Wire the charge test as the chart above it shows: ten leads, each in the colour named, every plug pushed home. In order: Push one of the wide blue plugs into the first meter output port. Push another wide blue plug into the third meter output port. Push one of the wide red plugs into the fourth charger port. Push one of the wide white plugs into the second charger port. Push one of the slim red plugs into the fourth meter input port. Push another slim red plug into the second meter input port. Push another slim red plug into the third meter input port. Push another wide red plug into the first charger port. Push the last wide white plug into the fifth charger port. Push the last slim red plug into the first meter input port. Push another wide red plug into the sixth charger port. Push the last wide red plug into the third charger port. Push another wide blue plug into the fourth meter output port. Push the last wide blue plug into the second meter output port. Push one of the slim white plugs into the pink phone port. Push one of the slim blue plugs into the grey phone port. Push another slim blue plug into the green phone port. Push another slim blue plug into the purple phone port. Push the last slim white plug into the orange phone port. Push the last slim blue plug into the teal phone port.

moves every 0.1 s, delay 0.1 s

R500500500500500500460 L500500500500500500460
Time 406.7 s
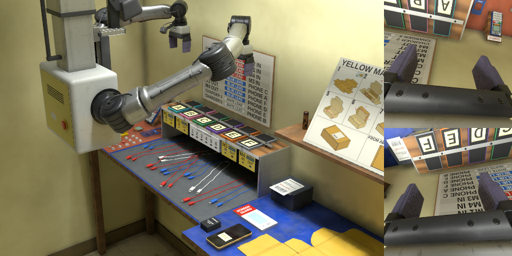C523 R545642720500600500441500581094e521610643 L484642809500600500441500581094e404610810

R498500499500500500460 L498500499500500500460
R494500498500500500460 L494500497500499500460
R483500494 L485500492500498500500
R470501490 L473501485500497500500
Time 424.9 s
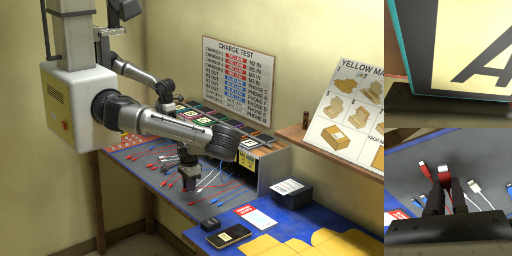C523 R496745675500600500454500589015e525666606 L467728794500600500560500420027e395660825

R485457522500548500500e508491518 L496475498500501500500
R483463526500551500500e511493528 L490476492500507500500
R483472528500552501500e511495535 L481487483500517500500e491490504
R483482528500552501500 L474496474500530500500e490495503
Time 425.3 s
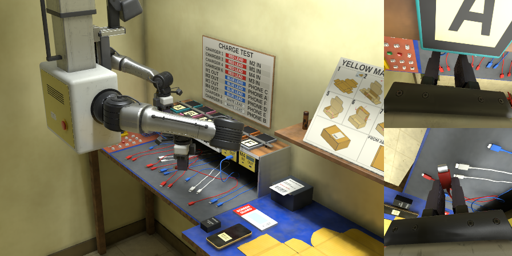C523 R489727685500600500525499597015e528662614 L464719792500600500553500415027e393656826

R482491527500552500500 L472499468500542500500e493498502
R486498530500552500500 L473500465500549500500e498496500
R495500537500553500500 L476500465500552500500
R505500544500552500500 L483500469500552500500
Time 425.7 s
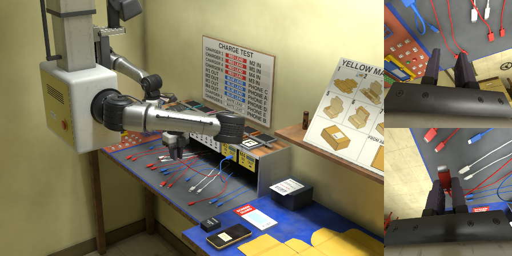C523 R483724698500600500587500550015e531664631 L452718777501600501491501400027e390654827

R514500549500552500500 L492500475500552501500
R521501551501552500500 L500501481500552501500e517495495
R524502549501552499500 L506501486499552500500
R525504542500550499500e497504527 L509505488499553500500
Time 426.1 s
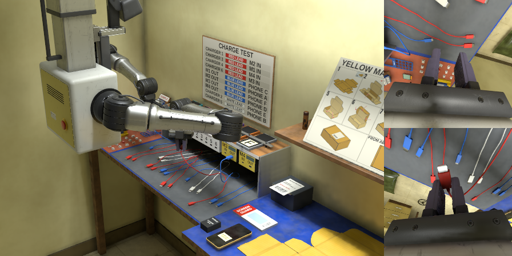C523 R491724722500600500593500464015e530670651 L450719767500600500416500445027e397652825

R524507532500546499500 L509512488500552500500
R520507520501536499500 L509521487500552500500
R512506510501522500500e499505502 L509530487500553500500e522511491
R505504503500510500500e499503501 L511536491500553500500e523512491
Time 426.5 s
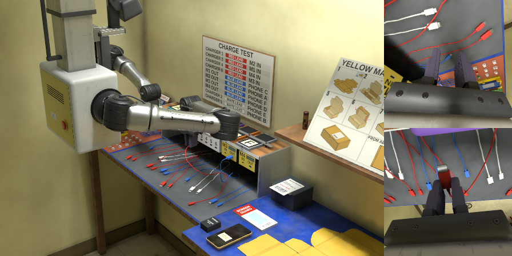C523 R498727732500600500563500423015e529671657 L454725762500600500401500512027e403655823

L516538497500553500500e521512490
L518536502500550500500
L520531507500546499500
L517522509500536499500
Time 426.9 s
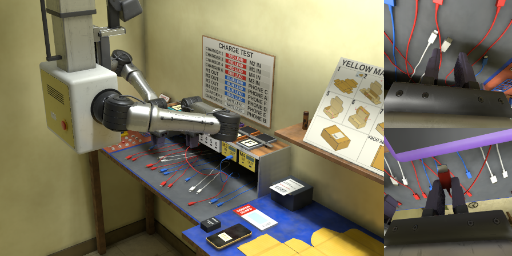C523 R499727732500600500559499419015e529672657 L461742761499600500438500578027e413660818

L510513507500522500500
L505505504500511500500
hold
L500500500
